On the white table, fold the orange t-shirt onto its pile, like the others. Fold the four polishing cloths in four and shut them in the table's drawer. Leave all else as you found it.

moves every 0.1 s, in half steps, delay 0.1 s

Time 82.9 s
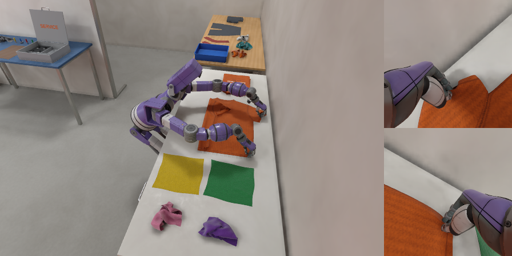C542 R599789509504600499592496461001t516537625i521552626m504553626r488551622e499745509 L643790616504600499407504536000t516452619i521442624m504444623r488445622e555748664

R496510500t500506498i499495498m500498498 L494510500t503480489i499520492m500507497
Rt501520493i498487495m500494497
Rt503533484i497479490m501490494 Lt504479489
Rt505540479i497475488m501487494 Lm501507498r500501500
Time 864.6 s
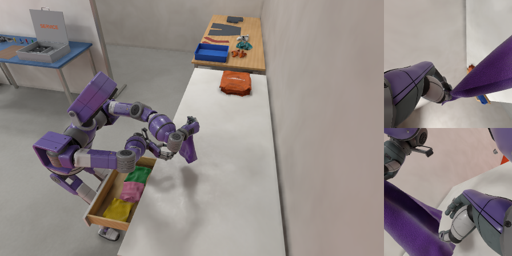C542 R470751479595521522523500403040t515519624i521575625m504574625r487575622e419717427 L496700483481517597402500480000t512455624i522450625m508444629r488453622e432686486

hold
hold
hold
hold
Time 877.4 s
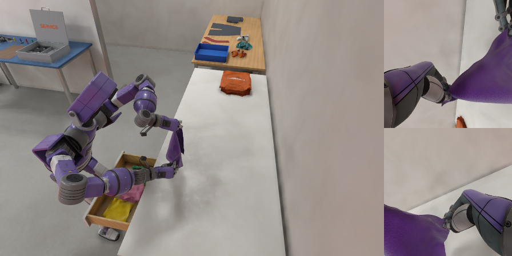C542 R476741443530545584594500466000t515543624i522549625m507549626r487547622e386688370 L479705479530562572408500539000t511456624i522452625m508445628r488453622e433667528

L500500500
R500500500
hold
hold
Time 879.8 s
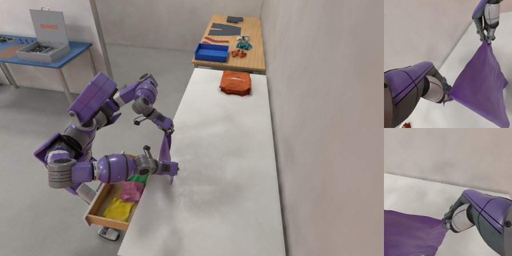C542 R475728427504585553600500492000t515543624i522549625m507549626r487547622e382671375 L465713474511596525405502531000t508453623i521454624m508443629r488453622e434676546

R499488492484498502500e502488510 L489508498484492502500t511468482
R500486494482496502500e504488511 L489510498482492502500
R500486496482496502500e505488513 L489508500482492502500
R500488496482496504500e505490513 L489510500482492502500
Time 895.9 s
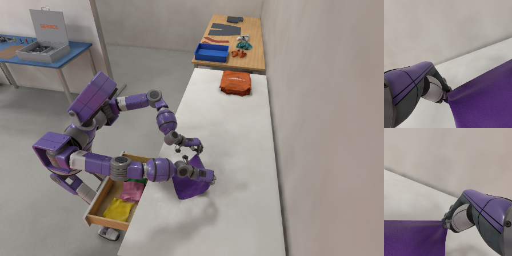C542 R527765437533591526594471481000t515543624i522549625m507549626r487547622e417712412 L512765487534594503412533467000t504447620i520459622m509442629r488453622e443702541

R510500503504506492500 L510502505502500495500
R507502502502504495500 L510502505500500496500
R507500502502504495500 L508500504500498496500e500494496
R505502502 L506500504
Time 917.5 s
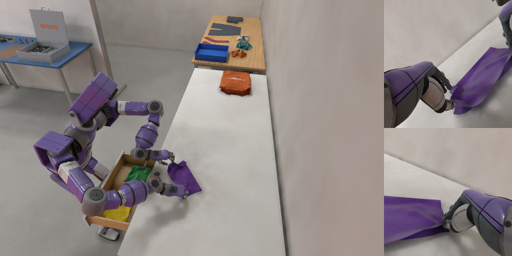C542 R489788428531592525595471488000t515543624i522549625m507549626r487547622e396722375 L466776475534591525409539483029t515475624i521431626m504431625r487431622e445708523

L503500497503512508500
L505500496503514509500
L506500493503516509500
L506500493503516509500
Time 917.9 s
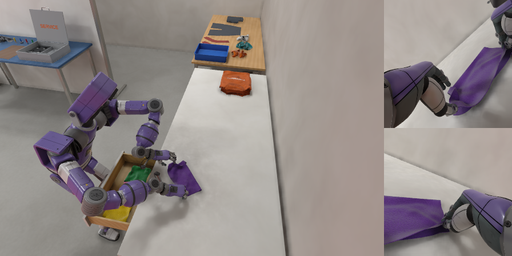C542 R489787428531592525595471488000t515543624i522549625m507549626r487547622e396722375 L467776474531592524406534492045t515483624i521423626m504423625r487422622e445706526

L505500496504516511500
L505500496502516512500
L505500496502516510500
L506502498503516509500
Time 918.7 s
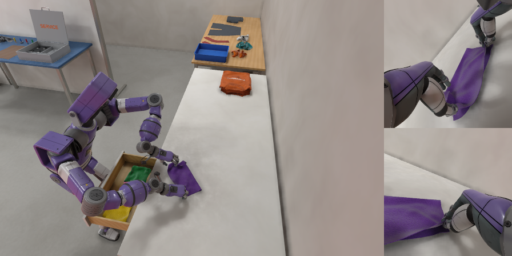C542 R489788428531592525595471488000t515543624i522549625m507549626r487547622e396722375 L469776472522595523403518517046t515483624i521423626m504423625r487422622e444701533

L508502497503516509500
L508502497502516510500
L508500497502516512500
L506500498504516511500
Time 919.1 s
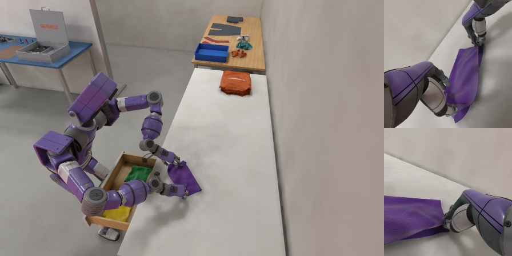C542 R489788428531592525595471488000t515543624i522549625m507549626r487547622e396722376 L470777471517596523405509529046t515483624i521423626m504423625r487422622e444700536

L506502498504516511500
L508502497503516509500
L508502499503516509500
L506502500502516510500
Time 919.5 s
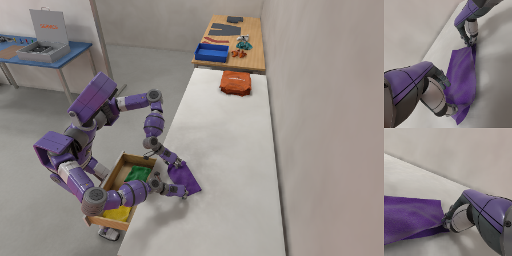C542 R489788428531592525595471488000t515543624i522549625m507549626r487547622e396722376 L471777471512596525409501540046t515483624i521423626m504423625r487422622e443699539

L506502500502518512500
L508502499502518510500e496492508
L508502499501516508500e496490508
L509502501500516511500
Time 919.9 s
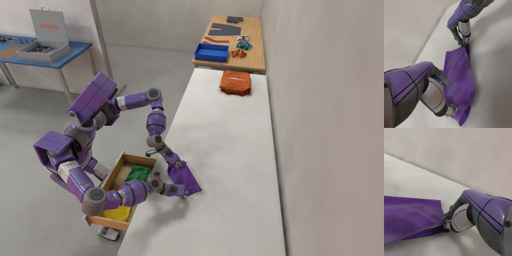C542 R489787428531592525595471488000t515543624i522549625m507549626r487547622e396722376 L473778471508597525415494552046t515483624i521423626m504423625r487422622e442697541

L509502501500518511500
L511500502502518510500
L509502501502518510500
L510504503501516508500
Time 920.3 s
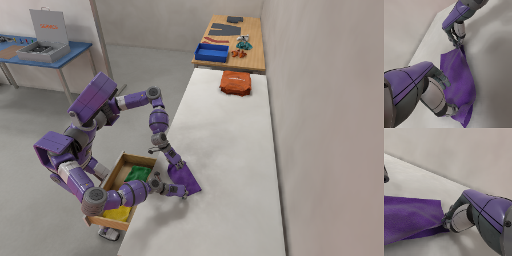C542 R489787428531592525595471488000t515543624i522549625m507549626r487547622e396722376 L475778471504597525423487562046t515483624i521423626m504423625r487422622e442697543

L510504503499516509500
L510502505500518511500
L512502504502518510500
L510504503501516508500
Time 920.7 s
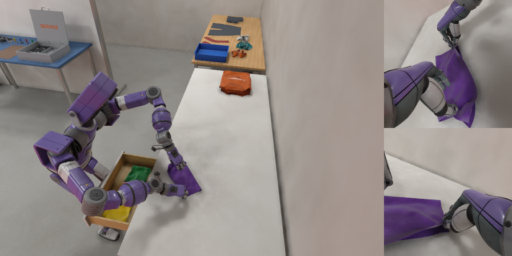C542 R489787428531592525595471488000t515543624i522549625m507549626r487547622e396722376 L477779472500597525433481572046t515483624i521423626m504423625r487422622e441697544

L508504504501516508500
L510504505502518510500
L511504507502518510500
L509506507500518511500
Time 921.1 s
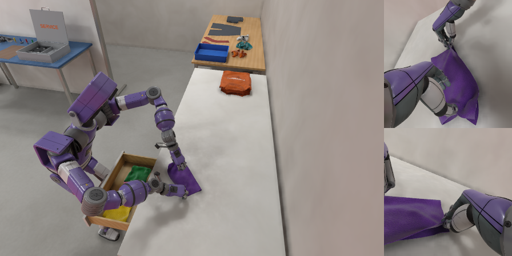C542 R489787428531592525595471488000t515543624i522549625m507549626r487547622e396722376 L479780473496596526444476579046t515483624i521423626m504423625r487422622e442699544

L507506508500516511500
L507508508502516510500e501506497
L507508508501518508500
L506508511501518508500
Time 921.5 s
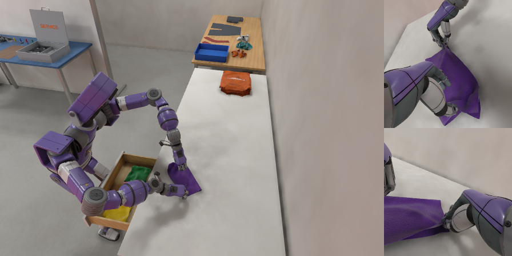C542 R489788428531592525595471488000t515543624i522549625m507549626r487547622e396722376 L480781475492596527456472586046t515483624i521423626m504423625r487422622e442701544

L504510511501516508500
L502512512501514508500
L500514513
L499518515501504502500
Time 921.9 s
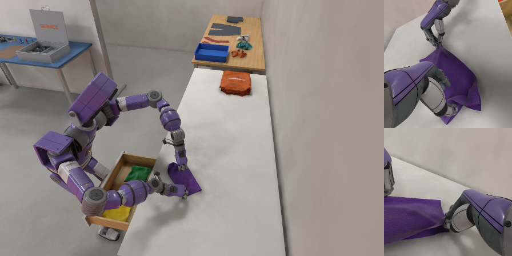C542 R489788428531592525595471488000t515543624i522549625m507549626r487547622e396722375 L481783477490595529468470590046t515483624i521423626m504423625r487422622e442705544

L497518514
L498512507
L499506503
hold
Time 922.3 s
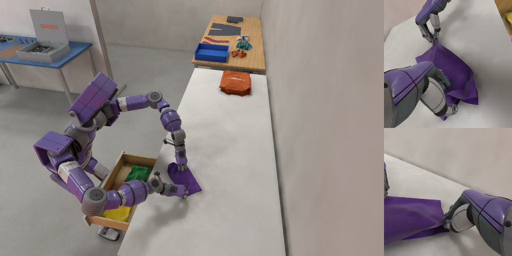C542 R489787428531592525595471488000t515543624i522549625m507549626r487547622e396722375 L480786479490595529469469590046t515483624i521423626m504423625r487422622e442706545

hold
L499500503
L498500505
L497500510
L496500512
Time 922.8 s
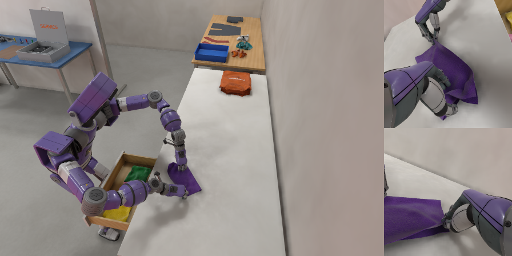C542 R489788428531592525595471488000t515543624i522549625m507549626r487547622e396722375 L480786480490595529469469590046t515483624i521423626m504423625r487422622e442706547

L494500513
L495500515
L495500517
L495500517
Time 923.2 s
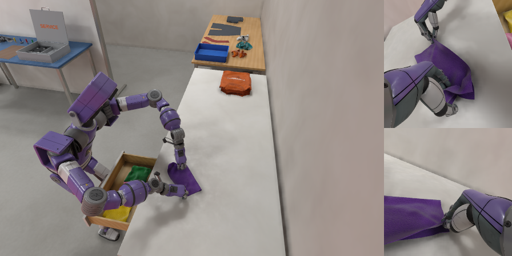C542 R489788428531592525595471488000t515543624i522549625m507549626r487547622e396722375 L479786483490595529469469590046t515483624i521423626m504423625r487422622e441706550

L495500517501500502500
L495500517
L495500515
L495500517
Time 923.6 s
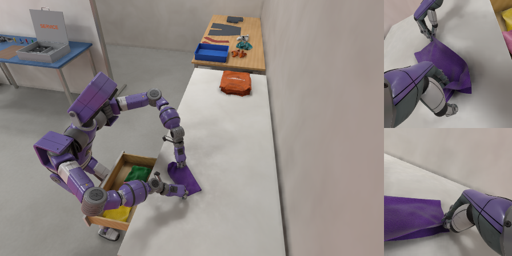C542 R489788428531592525595471488000t515543624i522549625m507549626r487547622e396722375 L478786486489595529469469590046t515483624i521423626m504423625r487422622e439706553

L495500517e495492510
L495500517
L497498516
L498500518
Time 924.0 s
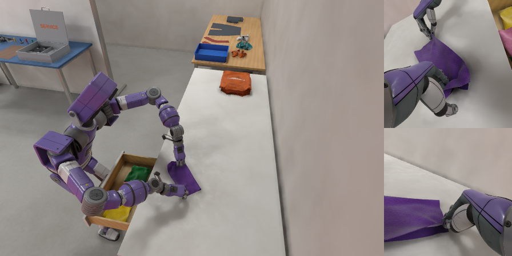C542 R489787428531592525595471488000t515543624i522549625m507549626r487547622e396722376 L477786490489595529469469590046t515483624i521422626m504423625r487422622e438705555

L497500516
L499500513
L499500509
L500500506
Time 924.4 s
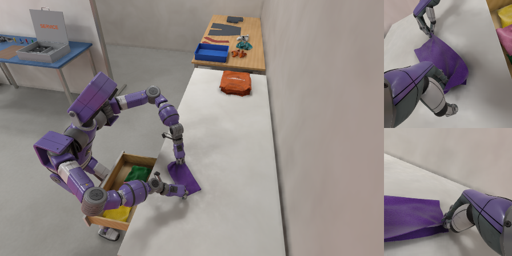C542 R489788428531592525595471488000t515543624i522549625m507549626r487547622e396722376 L477786493489595529469469590046t515483624i521422626m504423625r487422622e437705558

hold
hold
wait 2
L498500501
L499500503497500499500
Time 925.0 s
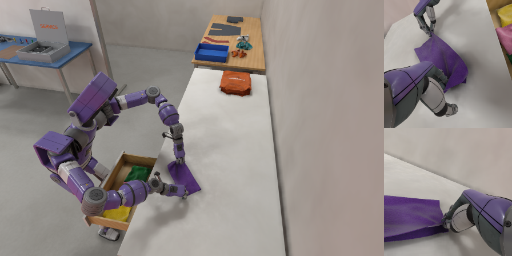C542 R489788428531592525595471488000t515543624i522549625m507549626r487547622e396722376 L476786494489595529469469590046t515483624i521422626m504423625r487422622e437705558

L500500504
L500500504497500499500
L498500505495500498500
L498502507495500498500
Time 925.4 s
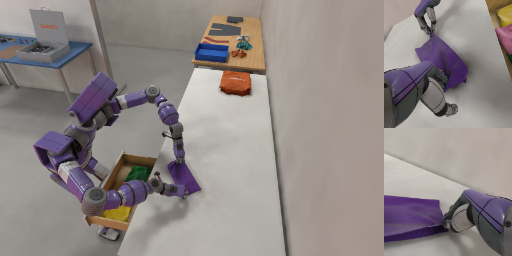C542 R489788428531592525595471488000t515543624i522549625m507549626r487547622e396722376 L476786494491596527469472591046t515483624i521422626m504423625r487422622e436706560

L499502509495500498500
L499502509495500498500
L498500507493500498500
L498500507493500498500
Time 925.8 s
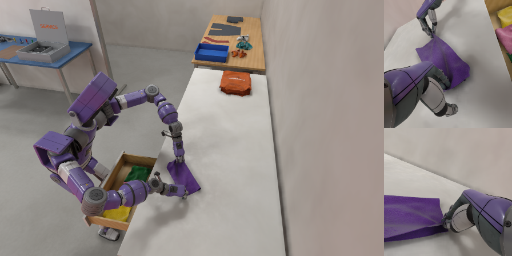C542 R489788428531592525595471488000t515543624i522549625m507549626r487547622e396722376 L476786496492597523468476592046t515483624i521422626m504423625r487422622e434707564

L499500509495500498500
L499502509495500498500
L499502509495500498500
L499502509495500498500
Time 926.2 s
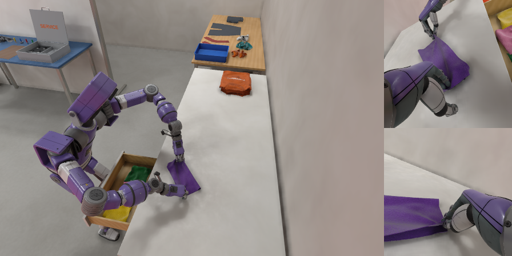C542 R489788428531592525595471488000t515543624i522549625m507549626r487547622e396722376 L476787498494598519468480593046t515483624i521422626m504423625r487422622e432708567

L498500507495500498500
L499500509493500498500
L499502509
L499502509496500500500
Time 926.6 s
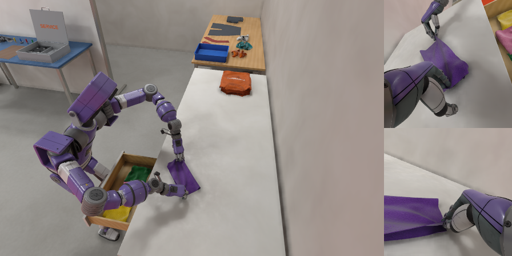C542 R489787428531592525595471488000t515543624i522549625m507549626r487547622e396722376 L476787499495599515468485593046t515483624i521422626m504422626r487422622e430709569

L499500509495498498500
L499500509495498498500
L498502511495500498500
L500502511493500498500
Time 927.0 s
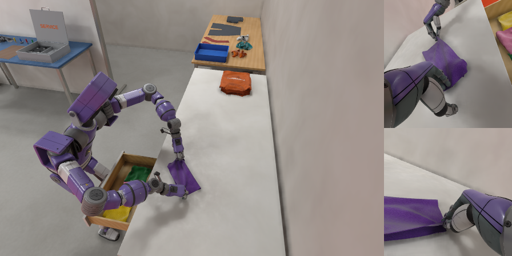C542 R489788428531592525595471488000t515543624i522549625m507549626r487547622e396722376 L475787501497599511467489594046t515483624i521422626m504422626r487422622e428710572

L499502509
L498502507496500500500
L500500504
L500500504497500499500
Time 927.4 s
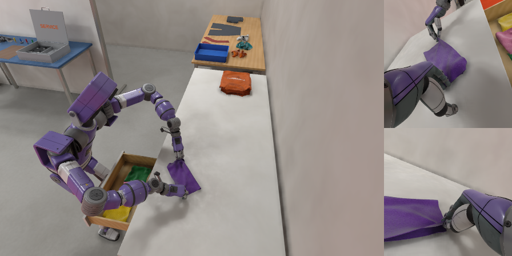C542 R489788428531592525595471488000t515543624i522549625m507549626r487547622e396722376 L475787502497600507467492594046t515483624i521423626m504423625r487422622e426711574

hold
hold
hold
Rt505531484i497481491m498490494r500502500 L500494500
Rt502513494i499497498m498500498r500508500 L500488500
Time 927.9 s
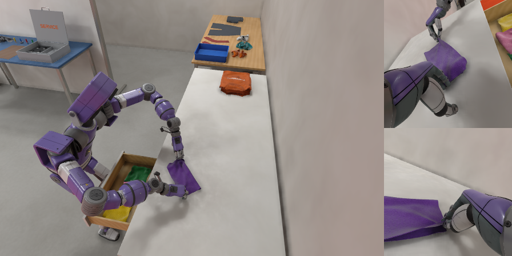C542 R489788428531592525595471488000t515543624i522549625m507549626r487547622e396722376 L475787503498600507467493594046t515483624i521423626m504423625r487422622e425711575

R498498501t501491500i500511501m497513500r499515500 L501486502
Rt501483501i499516500m498517500r500517500 L499486503
R499498498t501481501i499518500m498517500 L499486503
R499498498t500488500i499511499m499509500r501507500 L500486500
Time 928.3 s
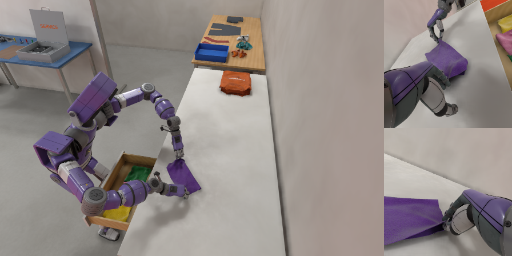C542 R489787428531592525595471488013t515533624i521560626m504562625r487562622e396722375 L475784503498600507467493594046t515483624i521423626m504423625r487422622e425710576

Rt500497500i500504500m500503500 L500486500
R500498500i500499500m500499500r500501500 L498486501
L499486503
R498498501t500501500 L499486503e500488500
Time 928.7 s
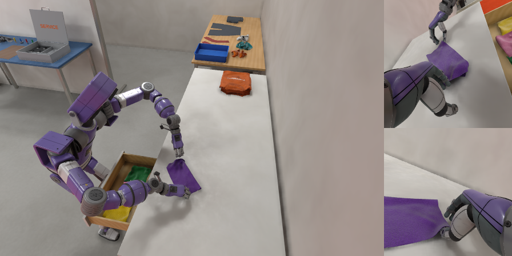C542 R489787428531592525595471488026t515526625i521567625m504567625r488567622e396722375 L475782503498600507467493594046t515483624i521423626m504423625r487422622e424709577

R498498501
L500496500
hold
hold
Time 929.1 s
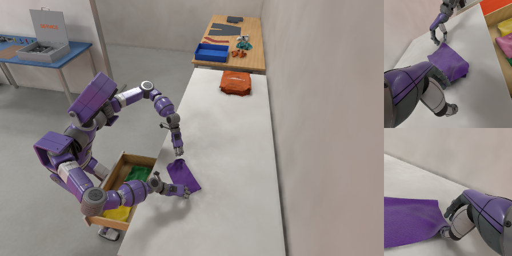C542 R489787428531592525595471488025t515527624i521566625m504566625r488567622e396722375 L475780504498600507467493594046t515483624i521423626m504423625r487422622e424707577

R499500498 L504498499
R495500498 L507496495
R492498496 L511492490498500501500
R490498495 L512488487496502501500
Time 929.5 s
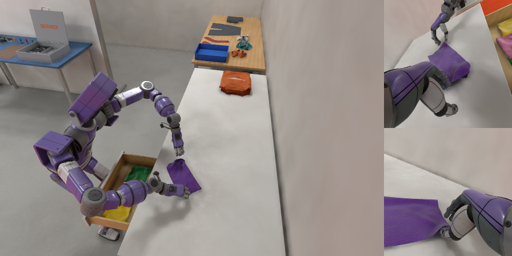C542 R488786428531592525595471488025t515527624i521566625m504566625r488567622e395722374 L476779503498600506467493594046t515483624i521423626m504423625r487422622e425707576

R488496496 L515486484496502501500
R486494497 L517486483496500501500
R488492496 L518486480496500501500
R490492495 L518488480497500503500
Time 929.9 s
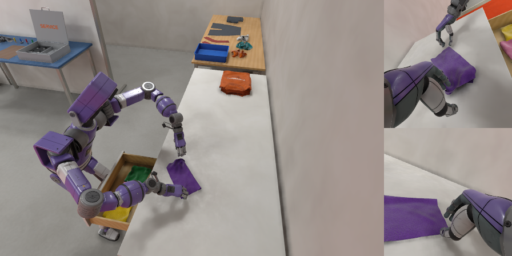C542 R485785427531592525595471488025t515527624i521566625m504566625r488567622e393721372 L480776499496600503467496594046t515483624i521423626m504423625r487422622e427707573

R492490496 L520488480497500503500
R495488498 L520490478496500501500
R495484498 L518492479496500501500
R495482498 L518492479496500501500
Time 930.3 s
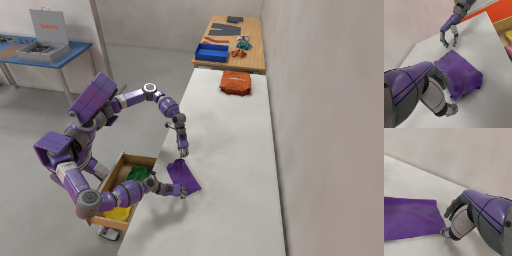C542 R484783426531592525595471488025t515527624i521566625m504566625r488567622e392719371 L484774494494600501468497595046t515483624i521423626m504423625r487422622e431708568

R495478498 L517492477497500503500
R496476500 L517492477497500503500
R496478500 L515494477496500501500
R498480501 L514496480
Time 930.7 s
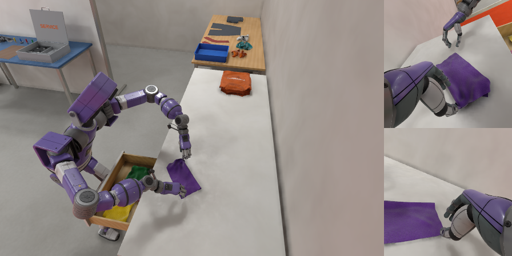C542 R483778426531592525595471488025t515527624i521566625m504566625r488567622e391716370 L487772489492600498468499595046t515483624i521423626m504423625r487422622e434708564

R500482500 L512498485498500501500
R500488500 L507498489
R500494500 L504500494
hold
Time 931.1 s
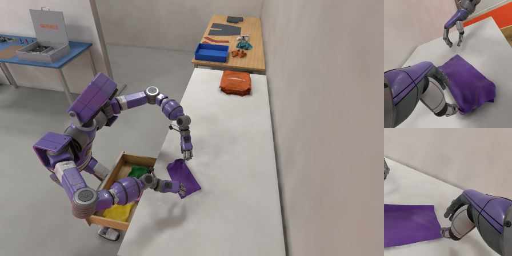C542 R483775426531592525595471488025t515527624i521566625m504566625r488567622e390715369 L489772487492600498468500595046t515483624i521423626m504423625r487422622e435709561

hold
hold
R500498500501502502500t500495500i500505500m500506500r500506500 L500500496500498500500
R500496500503504503500t500489500i500511500m500511500r500511500 L503500490
R498496501503508503500t500489500i500511500m500511500r500511500 L505502483500498500500e506490487
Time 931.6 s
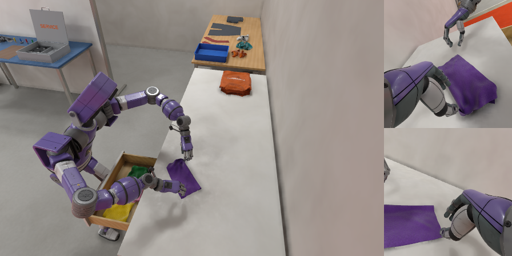C542 R483775426530592526595472486033t515523625i521571626m504571625r487572622e391714369 L489772486492600497467500594046t515483624i521423626m504423625r487422622e436709561

R496496501503512503500 L507504478499498498500e510492481
R494494502502514506500 L507504474501496497500
R494494502502516506500 L507506474501496497500
R494492502504518505500e509490507 L507508472501496497500
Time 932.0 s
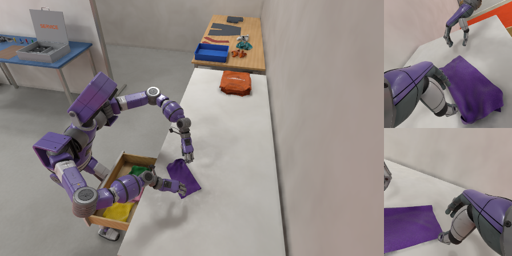C542 R482773426530592524594476476048t515516624i521578625m504578625r487579622e391714370 L491773481493600498465500594046t515483624i521423626m504423625r487422622e438707557

R491494503505518507500 L507510472499494498500
R491494503505516507500 L507508474
R491496503504516505500 L508508476501496497500
R491496505504516505500 L507510478501496497500
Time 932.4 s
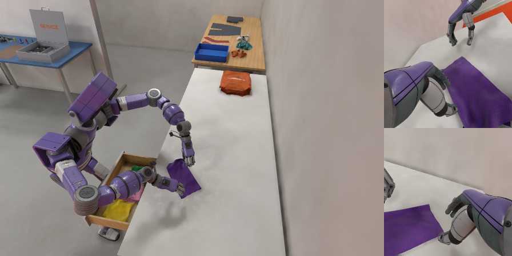C542 R480772427529593524591481464048t515515624i521578625m504578625r487579622e393712371 L492775475495600498462500592046t515483624i521423626m504423625r487422622e440708552

R489496506502518506500 L506510481501496497500
R489496506503518508500 L506510483499494498500
R488498507505516507500 L506510483
R487498505504516505500 L505512485501496497500
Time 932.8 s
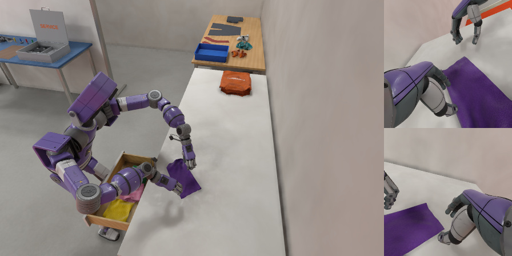C542 R477772428528593523587486452048t515515624i521578625m504578625r487579622e395712373 L494777471496600498459500591046t515483624i521423626m504423625r487422622e441708548

R487500505501518504500 L503512486
R486500509501518504500 L504512488
R486502514501518504500 L505514490
R484502514501518504500 L505514490501500497500
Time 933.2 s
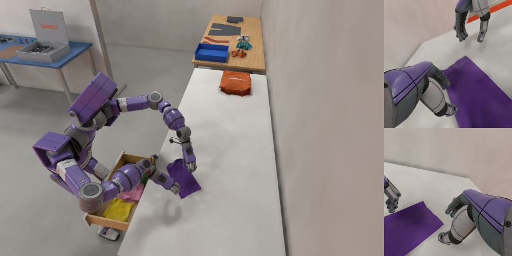C542 R474772429528594521580489441048t515515624i521578625m504578625r487579622e397712375 L495780468497600498457500591046t515483624i521423626m504423625r487422622e442709546

R481502518501518504500 L505516490
R479500518501518504500 L503518490
R480502520500518504500 L504518492499500498500
R479502523500518504500 L504520492501500497500
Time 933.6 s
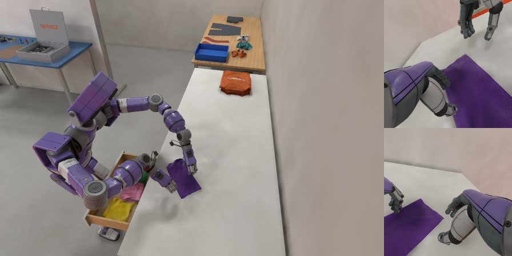C542 R470772433528594518571492430048t515515624i521578625m504578625r487579622e401713379 L495783466498600499458500591046t515483624i521423626m504423625r487422622e443712543

R477504523501518504500 L502520495
R478504521501516502500 L500518496
R482504520501514502500 L501516497499500498500
R487502516501510502500 L501512497
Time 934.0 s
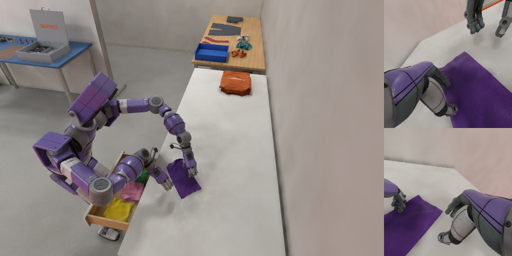C542 R465773438529595515562493422048t515515624i521578625m504578625r487579622e404715384 L496787465499600499457500590046t515483624i521423626m504423625r487422622e443714541

R491502510501506502500 L502510499e500498496
hold
R499500503
hold
